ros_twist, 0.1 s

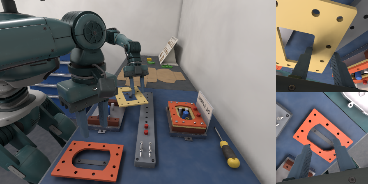R 406 -285 976, 0 0 -100, -61 -79 0, 40. L 487 71 906, 18 -43 -88, 93 36 1, 36. Base. Camera 519 -551 1202, -5 90 -43, 100 7 4

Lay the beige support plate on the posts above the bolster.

right_twist: {linear: {x: 0.000, y: 0.000, z: 0.000}, angular: {x: 0.00, y: 0.00, z: 0.00}}
right_gripper: {position: 0.040}
left_twist: {linear: {x: -0.151, y: -0.129, z: -0.016}, angular: {x: -0.02, y: 0.02, z: -0.68}}
left_gripper: {position: 0.000}
cmd_vel: {linear: {x: 0.000, y: 0.000}, angular: {z: 0.00}}
